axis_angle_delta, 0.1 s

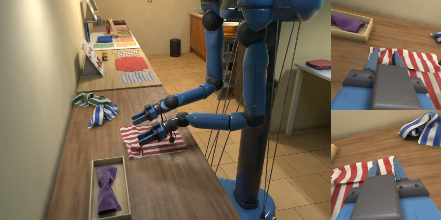R 537 -107 862, 93 0 -38, 0 -100 0, 42. L 530 105 862, 92 0 -39, 0 -100 0, 42. Base. Camera 625 1233 1540, -17 -89 -42, -98 20 -2

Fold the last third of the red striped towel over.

right position: -1.9 -0.4 0.6; rotation: 0.01 1.00 0.00 2.2
left position: -1.9 0.3 0.6; rotation: 0.01 1.00 0.00 2.2
base: 0.0 0.0 0.0
